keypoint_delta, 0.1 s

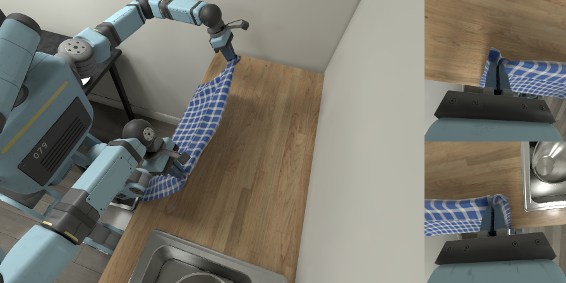R -91 682 337, 46 87 -15, -29 -1 -96, 3. L 87 683 859, 46 88 -14, -30 0 -96, 3. Camera 944, 2 84 54, 100 -2 0

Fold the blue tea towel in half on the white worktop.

R546516482502500508500500499 L546517483499500497501500506
